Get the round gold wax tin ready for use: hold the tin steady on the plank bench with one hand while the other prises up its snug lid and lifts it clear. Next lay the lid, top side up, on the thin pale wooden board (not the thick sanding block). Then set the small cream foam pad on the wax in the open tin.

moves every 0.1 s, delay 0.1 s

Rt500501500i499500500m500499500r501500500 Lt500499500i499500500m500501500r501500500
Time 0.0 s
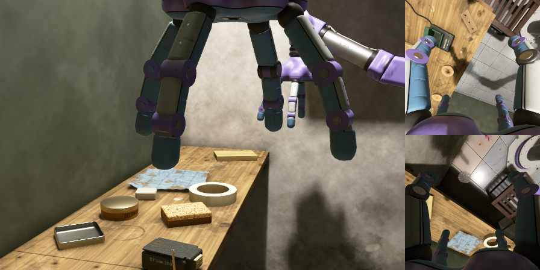C510 R570545573500600500464500407195t500390679i609500679m500609679r391500679 L503520359500600500554500584195t500610679i610500679m500390679r390500679

R499500502501499500500t500512500i488500500m500488500r512500500 L499501503500500501500t500488500i488500500m500512500r512500500
R499500504503496500500 L497503508500501502500i488500500m500512500r512500500
R497501508506493499500t500510500i489500500m500489500r511500500 L494506517500502505500t500489500i489500500m500511500r511500500
R496502512509490498500t500506499i490500499m500490499r510500499 L491510527500503508500t500494500i489500500m500511500r511500500
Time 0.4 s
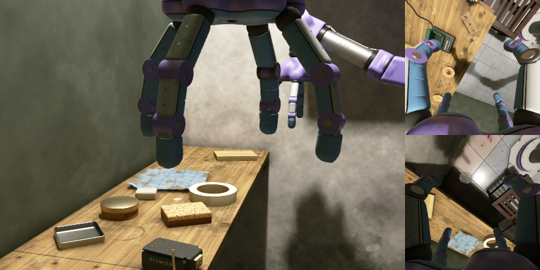C510 R569545575501600504469504405175t500402679i597500679m500597679r403500679 L502521362496600500555502584176t500598679i598500679m500402679r402500679

R494502515512487498500t500505500i489500500m500489500r511500500 L488513537500504511500t500495500i489500500m500511500r511500500
R494503516513486498500t500505500i489500500m500489500r511500500 L485516545501505513500t500495500i489500500m500511500r511500500
R493503515513486498500t500507500i489500500m500489500r511500500 L483517548501506514500t500494500i489500500m500511500r511500500
R492502516513486498500t500508500i496500500m500496500r504500500 L482518549500506515500t500493500i490500500m500510500r510500500
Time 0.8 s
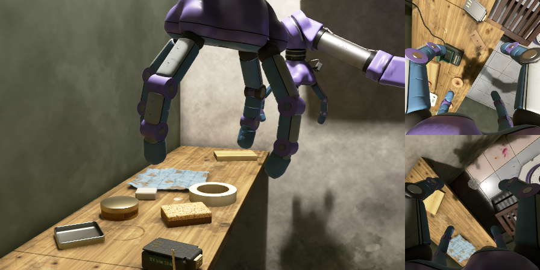C510 R567546582502598522489522403156t500409679i585500679m500585679r415500679 L495527380479598502559511580156t500591679i585500679m500415679r415500679

R491502516513486498500t500509500i496500500m500496500r504500500 L483518549500505516500t500492500i496500500m500504500r504500500
R491503516513486498500t500508500i497500500m500497500r503500500 L483518550500505516500t500491500i496500500m500504500r504500500
R490503516513486498500t500503501i488500500m500488500r512500500 L483518549501506515500t500494500i500500499m500501500r501500500
R490503516513486497500t500502500i498500500m500498500r502500500 L483518549501506515500i488500499m500512499r512500499
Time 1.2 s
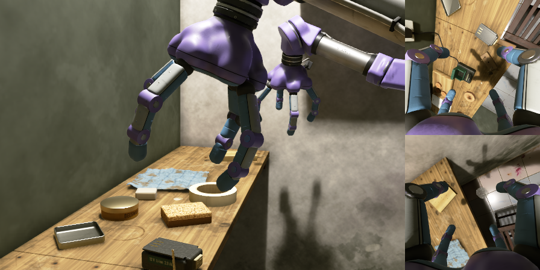C510 R563547589500593537507537407143t500418679i581500679m500581679r419500679 L489534398462592504562522576142t500582679i579500679m500421679r421500679

R490503516513486497500t500501500i496500500m500496500r504500500 L483519549500506516500t500498500i499500500m500502500r502500500
R489503515513486497500t500502500i504500500m500504500r496500500 L483519549500506516500t500497500i494500500m500505500r505500500
R489503515513486497500t500501500 L483519549500506516500i504500500m500496500r496500500
R489502514513486497500 L483519548501505516500i503500500m500497500r497500500
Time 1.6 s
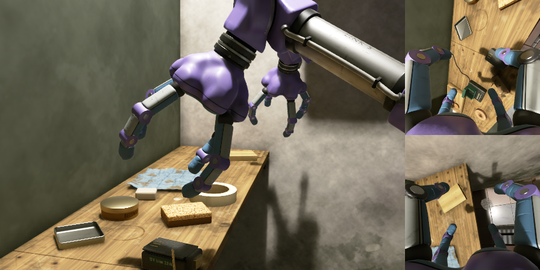C510 R558548597494584555530553421138t500420679i578500679m500578679r422500679 L480542422442580510562536570133t500578679i574500679m500426679r426500679

R489503515513487497500 L483520548501505515500
R488504514513487497500 L483520548500506515500r498500500
R488504513513486497500 L483519547500506515500
R489503513513486497500 L484518545500505515500
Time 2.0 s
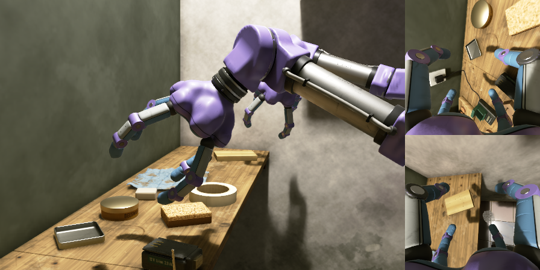C510 R553549603488574566546563437139t500420679i579500679m500579679r421500679 L473548440429569515559546566135t500578679i577500679m500423679r423500679

R489503513514487497500 L485518543501505515500
R488504512514487497500 L485518542501505514500
R488503510514486497500 L485518540500505513500
R488503509514486497500 L486517539500505513500
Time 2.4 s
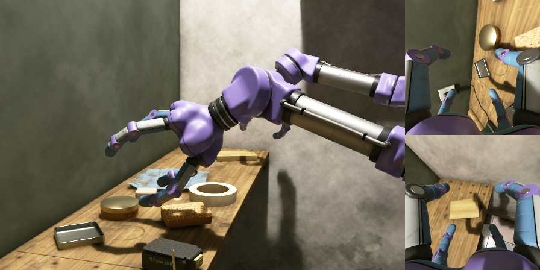C510 R548549608478561576559570461139t500420679i579500679m500579679r421500679 L466554459418554521553557563135t500578679i577500679m500423679r423500679

R489504508514487497500 L487516536501505512500
R489504506514487496500 L488514531501504511500
R489504505513486496500 L491511523500503508500
R489503504513486497500 L495508515500502505500
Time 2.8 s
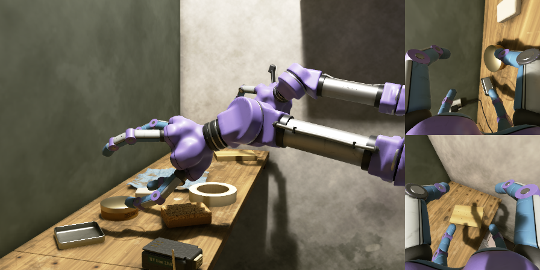C510 R542550612464546581570571491139t500420679i579500679m500579679r421500679 L461560475412539527547565560135t500578679i577500679m500423679r423500679

R489503502514486497500 L497505507500501503500
R489505500514486496500 L499503503
R490503500514487497500
R491503499513487497500
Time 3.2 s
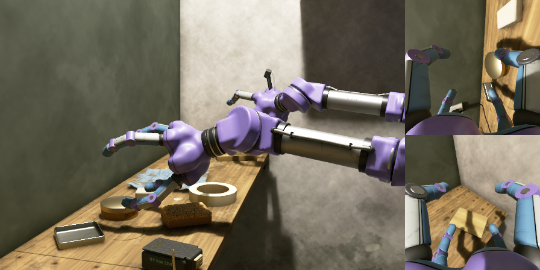C510 R537551612451532581573566519139t500420679i579500679m500579679r421500679 L460561477411537527545566560135t500578679i577500679m500423679r423500679

R493503498511489497500
R495501499508492498500
R497501499
R499501500501498500500
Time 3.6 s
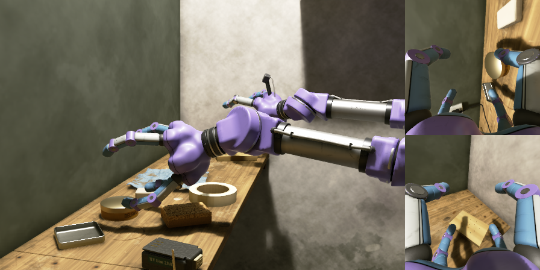C510 R534552612442525578572560535139t500420679i579500679m500579679r421500679 L460561477411537527546566560135t500578679i577500679m500423679r423500679

hold
R500500500
hold
L498502500
L494505502
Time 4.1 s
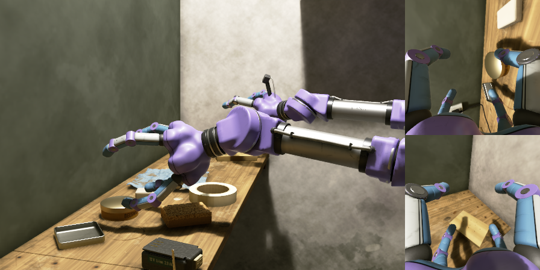C510 R534552611442524577572560535139t500420679i579500679m500579679r421500679 L460561477411537527546566560135t500578679i577500679m500423679r423500679

L489509504
L484514507
L483517507
L486516505
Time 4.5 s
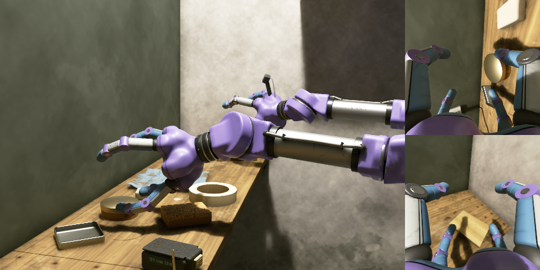C510 R534552611442524577572560535139t500420679i579500679m500579679r421500679 L455565478411536527545566560135t500578679i577500679m500423679r423500679

L492513503
L496509502t500499500i499500500m500501500r501500500
L498506501t500488500i488500500m500512500r512500500
L500504500
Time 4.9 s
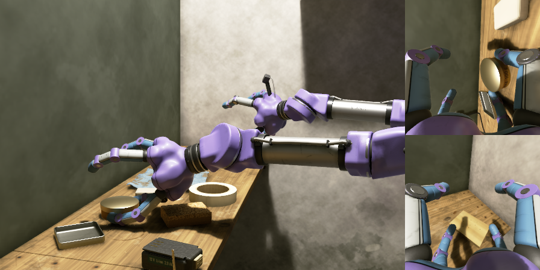C510 R534552611442524577572560535139t500420679i579500679m500579679r421500679 L451571480411536527545566560134t500577679i577500679m500423679r423500679

L501504499t500489500i488500500m500512500r512500500
L501503499t500500499i499500500m500501500r501501500
L501502500t500498499i497500499m500502499r505501499
L501502500t500495499i494500499m500506499r508501499
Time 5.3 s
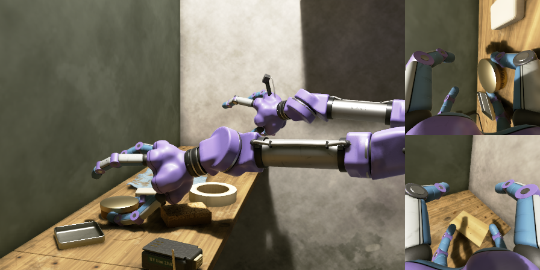C510 R534552611442524577572560535139t500420679i579500679m500579679r421500679 L451572480411537527546566560114t500568679i566500679m500434679r432500679

L501502500t500492499i490500499m500510499r512500499
L501502500
L501502500t500489499i490500499m500510499r514502498
Lt500489499i492500499m500509499r513504498
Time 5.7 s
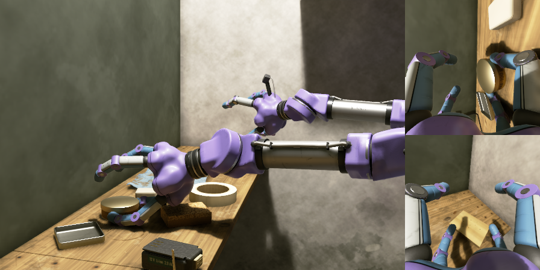C510 R534552611442524577572560535139t500420679i579500679m500579679r421500679 L452573480411537527546566560104t500565678i558500678m500442678r436497679

Lt500489499i493500499r514506498
Lr513508498
hold
Lt500492499i501500500m500499500r512509498
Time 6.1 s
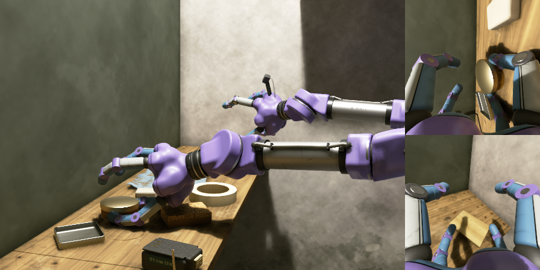C510 R534552612442524577572560535139t500420679i579500679m500579679r421500679 L452573480411537527546566560092t500562679i550500677m500451677r437495679

Lt500493499i503500501m500497500r510509499
R499500500502499500500 L500497500t500494499i504500501m500496500r509509499
R498501500503497499500 L500493500
R497502499506494498500 L504487504500502500500t500493499i501500500m500499500r511508498
R495502498510491498500 L509481510500505500500t500491498i497500499m500503499r513508497
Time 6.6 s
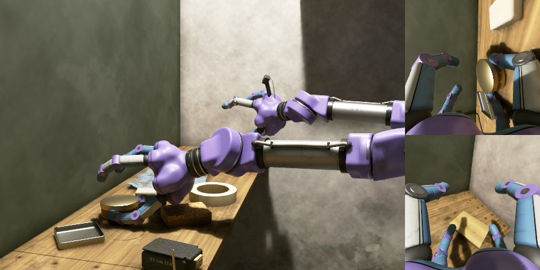C510 R533552611440523576571558539139t500420679i579500679m500579679r421500679 L452572480411537528546566560097t500563679i553500678m500447677r436497679

R494503497512488497500 L517481519500509500500t500490498r514508497
R494503496512487496500 L525484528500514500500
R494503495512487496500 L531488535500517500500i498500500m500502500
R495503494512487496500 L533490538500518500500
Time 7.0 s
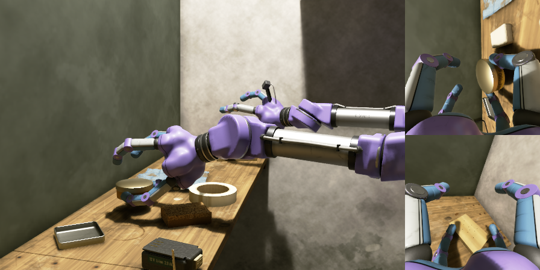C510 R530553609427513567565544562139t500420679i579500679m500579679r421500679 L463564492418537544556566550093t500563679i550500677m500450676r437496679

R495503494512486496500 L534493540500519500500
R496503494512486496500 L535496541500520500500
R496502494512487496500 L535498541500521500500
R497502493511487496500 L536500542500521499500i501500500m500499500r513509498
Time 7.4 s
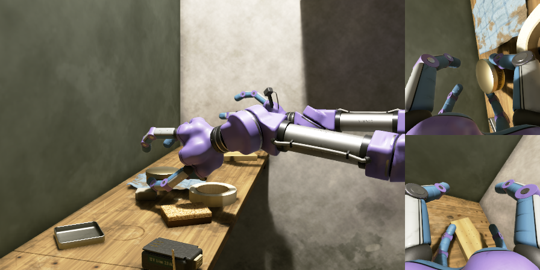C510 R527554606416507554553527580139t500420679i579500679m500579679r421500679 L478562509433537564568566532093t500563679i549500677m500451676r437496679

R497502493511486495500 L536500542500520499500
R499503493511486495500 L536500542500520500500t500491498r512509498
R499501492511486495500 L535501541500520500500t500491499i501500500
R499501492511486494500 L534501541500520499500r513509498
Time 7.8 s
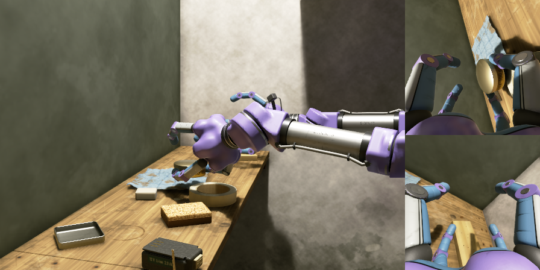C510 R526554602407507537538510592139t500420679i579500679m500579679r421500679 L494562527453538580574566512094t500563679i550500677m500450676r437497679

R499501492511486494500 L534503541500520499500i499500500
R500501491511487495500 L533506540500519499500t500490498m500501500r514509498
R502500491511487495500 L531509537500518499500
R502501491511486494500 L530510536499518499500
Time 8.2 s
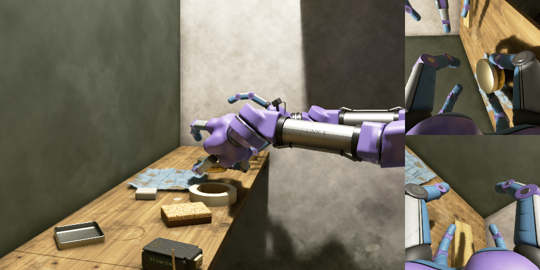C510 R526555598403509523522494597139t500420679i579500679m500579679r421500679 L507563542474538589575566494093t500563679i550500677m500450676r437497679

R502501491511486494500 L527513531499516499500
R502501490511486494500 L521515525500512500500
R503501490511487493500 L513518515500507500500t500492499i501500500m500499501r512509498
R504500491511487493500 L506517507499503499500i502500500m500498501
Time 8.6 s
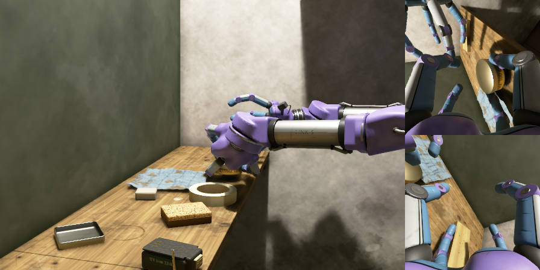C510 R527556593401516505501476597139t500420679i579500679m500579679r421500679 L518569554492538592572566479093t500563679i549500677m500451676r436497679

R505500490511486494500 L501513501499501499500
R505500489511486494500 L500507500r512508498
R505501490511487493500 L500504499
R505500490511487493500 Lt500491499i499500500m500501500r513509498
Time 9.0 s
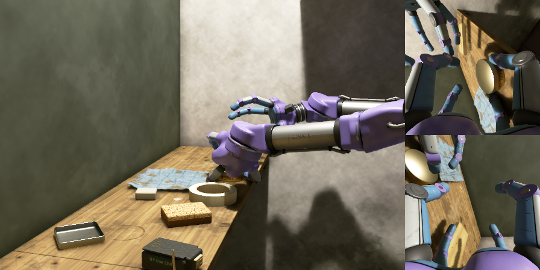C510 R529556588404526490480461590139t500420679i579500679m500579679r421500679 L519573555494538592572565478094t500563679i551500677m500449677r436497679

R506500490511486493500
R508501489511486493500 L500501500
R508501490511486493500
R508500490512485493500 Lt500492498i501500500m500499500r512508498
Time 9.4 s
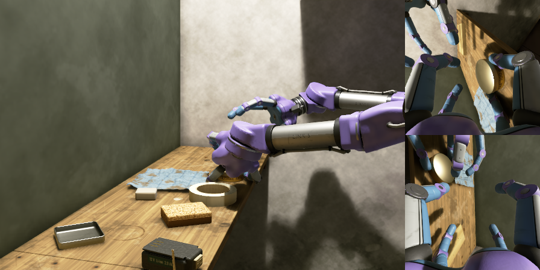C510 R532557584411538477459450577139t500420679i579500679m500579679r421500679 L519574555494538592573565478093t500563679i550500677m500450677r436497679

R508500490512485493500 Lt500493498i502500500m500498500r511508498
R509500490511486493500 Lm500497500r510508498
R507500492509488494500 Lt500493499
R505500495506492496500 Lt500491499i499500500m500501500r513508498
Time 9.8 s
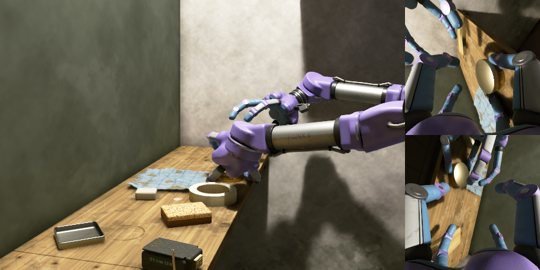C510 R536558579421552467440444557139t500420679i579500679m500579679r421500679 L519574555494539592573565478095t500563678i552500677m500448677r436496679

R503500497503495498500 Li498500500m500503500r514509498
Li497500500
hold
hold
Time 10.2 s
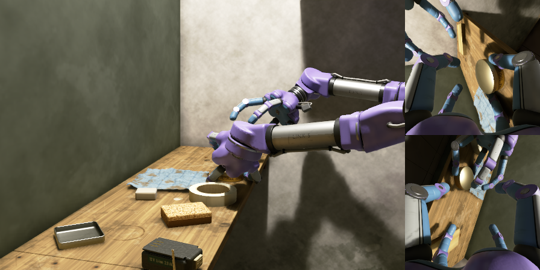C510 R537558578424555465435443551139t500420679i579500679m500579679r421500679 L519574555494539592573565478092t500562679i549500677m500450677r437496679

R499500500 Lt500493499i502500500m500498500r511509498
R497501496 Lt500494499i504500500m500497500r510508498
R493502491 Li505500501m500496500r509508499
R487504483 Li503500501
R482506477 Lt500492499i498500500m500501500r512509498
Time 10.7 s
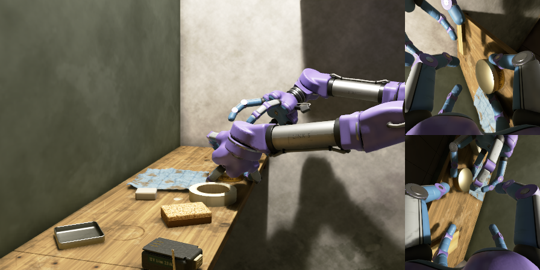C510 R534559574424555465435444551139t500420679i579500679m500579679r421500679 L519574555494539592573565478096t500562679i554500678m500447677r436496679

R480507473 Lt500491498i496500499m500504499r514509497
R479508473
R481508475
R482508479 Lt500492499
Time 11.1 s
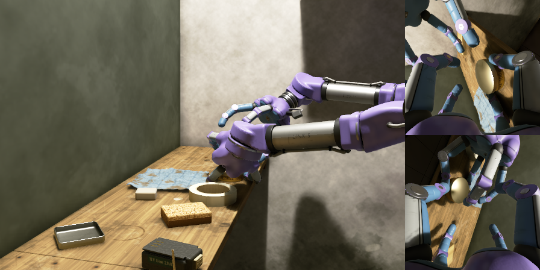C510 R526562563424555464435444551139t500420679i579500679m500579679r421500679 L519574555494539592573565478092t500562678i550500677m500450677r437496679

R484510482 Li501500500m500499500r512510498
R485511484
R486510486 Lt500493499m500498501
R487508488 Lr511509499
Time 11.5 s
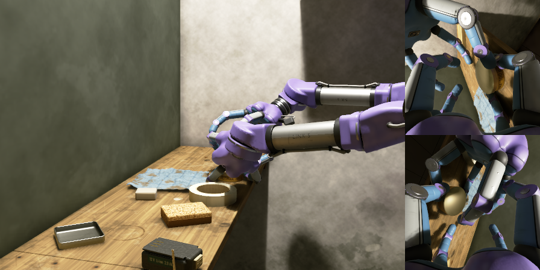C510 R519566556424555464435444551139t500420679i579500679m500579679r421500679 L519574555494539592573565478093t500562679i551500677m500450677r437496679

R489507491 Lr512509498
R491506494
R493504496i501500500
R495503497t500506500i495501500m500494500r506500500
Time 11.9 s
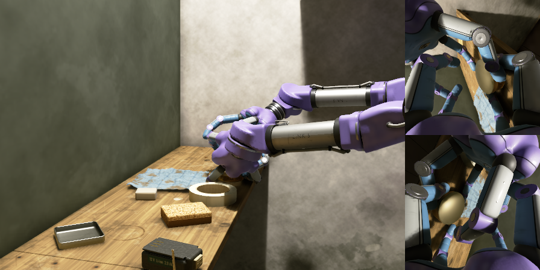C510 R515569553424555464435443551139t500420679i578499679m500579679r421500679 L519574555494538592573565478095t500563679i551500677m500449677r437496679

R496502498t500512500i488501500m500488500r512500500
R498503499i488502500
R499503500t500500499i488501500m500488500r512500500 Lt500492499m500501500
R500502501t500501500i498500500m500498500r504499500
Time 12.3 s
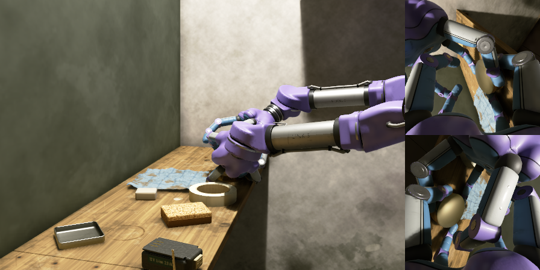C510 R514570553424555464435444551120t500427679i566500679m500567679r429501679 L519574555494539592573565478094t500562679i551500677m500449677r436496679

R501503501t500508499i492500499m500491499r512498499
Rt500516498i485500497m500485497r518498497
R501502500t500516498i484500497m500483497r520497497
Rt500520497i483500496m500483496r525494495 Lt500494499i502500501m500499500r511509499
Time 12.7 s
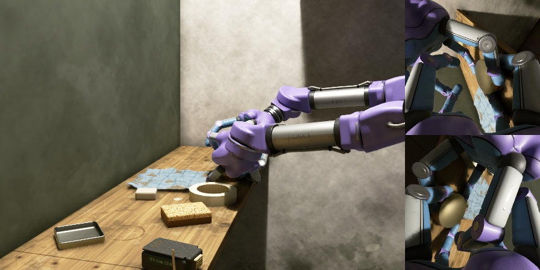C510 R515571553425555465435444551106t500430678i553500677m500556677r433505679 L519574555494538592572565478091t500562679i551500677m500451677r436496679

Rm500488498r524491496 Lm500494501r510509499
Rm500491498r524489496 Lt500496499i503500501m500491502r509509499
Ri498500500r522487496 Li504500500m499488502r508508499
Rt500517498i501500501m501494499r521485496 Lt500498499i504500500m499488502r507508499
Ri502500501m501495499r520484496 Lt500498500i504500501m499488502r506507499
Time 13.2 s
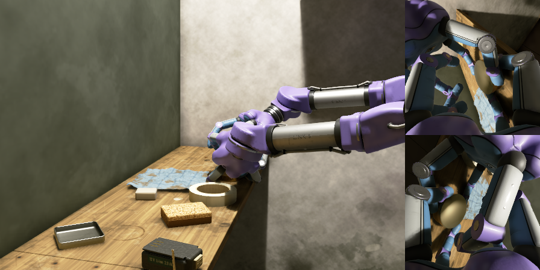C510 R515571553425555465435444551103t500431679i544500675m500553677r435506678 L519574555494538592572566478091t500561678i556500678m500451677r436495679

Rt500516498i502500501m500496499r519484496 Lt500496500i500500501m499491502r508508499
Lt500493499i495500499m499497500r513510498
Rt500517498m500494498r520484496 Lt500492499i493500499m499499500r514510498
R500498500t500518498i499500500m500492498r521483496 L499501500t500493499i495500499m499498500r513510498
R500497500i498500499 Lt500494499i499500500m499495501r511510498
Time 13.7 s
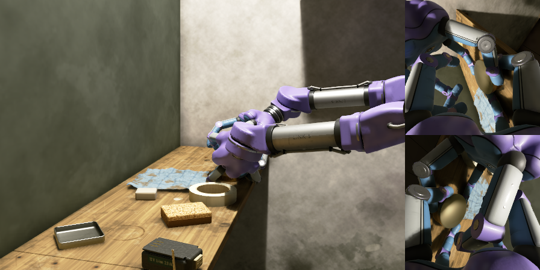C510 R515571553425555464435444551104t500430679i545500676m500554677r434506678 L519574555494538592572566478091t500561679i552500677m500451677r437495679

R500496500r522483495 L500502500t500496499i503500500m498493501r509509498
R500494500r522484495 Lt500497500i505500501m497491502r507508499
R500493500m502494499 Li505500501m497491502r506507499
R500493500i501500501m504495499 Lt500495499i501500500m495495501r509508499
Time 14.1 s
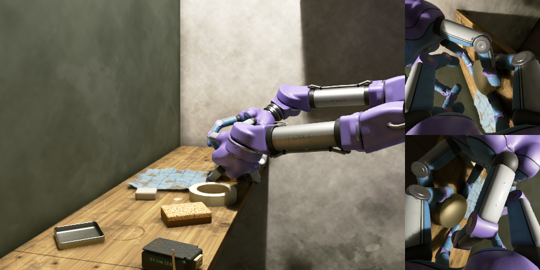C510 R515569553425555464435444551103t500430679i544500675m498553677r434505679 L519574555494538592572566478095t500562679i554500678m503448677r437496679

R500493500 Lt500491498i496500499m494501500r513508498
R501494500t500517497r520484496 L500501500t500490498i494500499m494504499r514508498
R501496499 Lt500491498i495500499m496504499
Rt500516498i501500500m505498499r519485496 L500500501m499502500r513510498
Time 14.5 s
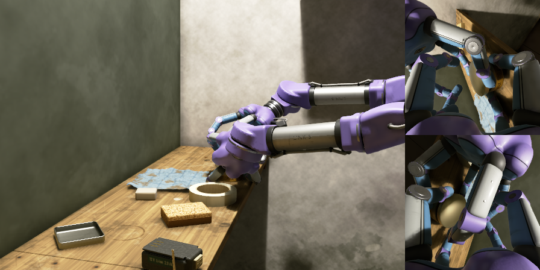C510 R515567553425555465435444551102t500431679i545500676m499552677r434505679 L519574555493538592572566478094t500562679i551500677m498448677r437495679

Rt500515498i502500500 Lt500493499i501500500m501498501r511510498
Rm504500500r519485497 Li503500500m501495501r510510498
Ri502500500 Lt500494499r509509499
R500499500 Lt500494499i503500501r508509499
R502498502t500516498i499500500m503496499r521485496 Lt500493499i500500501m501500500r510509498
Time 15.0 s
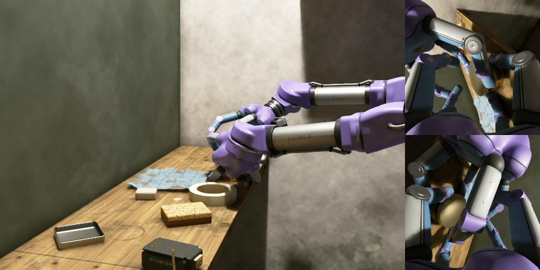C510 R515566553424555465435444551103t500431679i547500676m500554678r433505679 L519574555493538592572566478096t500563679i552500677m498447677r438496679

R504496505i498500500m502494499r522484496 Lt500491499i498500500m501503500r512510498
R507493511 Lt500490498i496500499r513510497
R511492517m498493498r522485496 Lt500491498m501504499
R514491524 Li499500500m501501500r512510498
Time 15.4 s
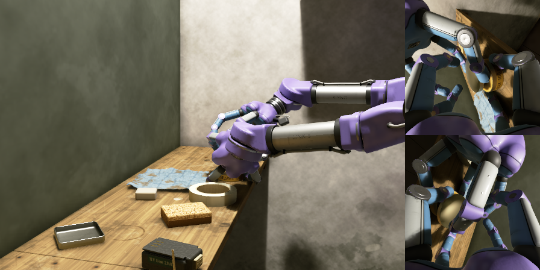C510 R517564556424555465435444551098t500431679i545500676m502549677r433505679 L519574555494539592572565478094t500562679i551500677m499449677r438496679

R515492529t500515498i502500500m498499499r520486496 Lt500493499i502500500m501499500r510509498
R515493534500503500500t500514499i503500501m499502501r519486497 Li503500500m500497500r509509498
R515495539500506499500t500513498i504500500m500504501r517487497 Lt500494499
R514498542500510499500 L500496500
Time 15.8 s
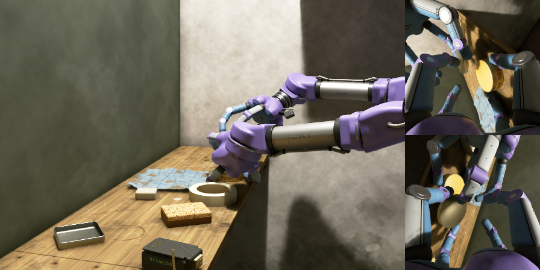C510 R524561569424555467436444553096t500431679i547500676m500547676r433505679 L519574555494539592572565478095t500563679i552500677m500448677r438496679

R511498544500515499500i502500500 L499491499t500491499i498500500m500502500r511509498
R511500543500518499500t500514498i499500500m500499500r519486497 L495484493500497500500i497500500m500503500r513509498
R508499541500518499500t500515498i497500500m500497499r521486496 L489481486500494500500
R506500537500519499500t500516498i496500499m500496499 L480482476500489500500t500490498
